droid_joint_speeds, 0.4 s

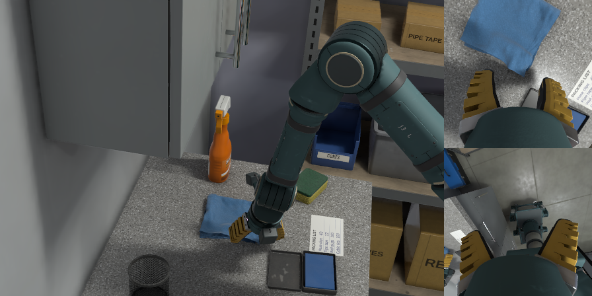R joints -43 37 -9 104 -14 52 44, 458 75 248, 0 0 -100, 0 -100 0, 87. L joints 79 24 -5 125 -77 -17 23, 163 599 45, 31 22 -93, 49 -87 -4, 67. Torso joints 186. Camera -905 384 1058, 78 22 -59, 31 -95 5

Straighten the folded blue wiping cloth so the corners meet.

[0.00, 0.00, 0.00, 0.00, 0.00, 0.00, 0.00, 0.00, 0.04, 0.10, -0.17, 0.30, 0.92, -0.85, -0.69, 0.25, 0.000]
